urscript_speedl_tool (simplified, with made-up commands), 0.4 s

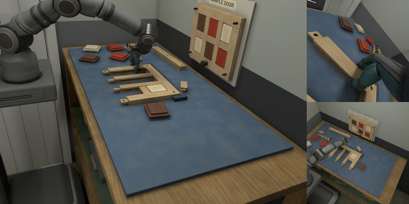R -56 455 1103, -1 100 1, -39 -2 92, 29, tips 14 18 104, 18 59 105, 4 60 105. Base. Camera 482, 3 49 87, 100 -6 0

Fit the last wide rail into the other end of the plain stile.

speedl(in_tool([0.000, 0.000, -0.005, 0.00, 0.01, -0.01]), a=5)
rq_move(143)
set_thumb([0.000, -0.018, 0.001])
set_index([0.003, 0.015, 0.001])
set_middle([0.000, 0.012, 0.001])
set_base([0.000, 0.000, 0.000])
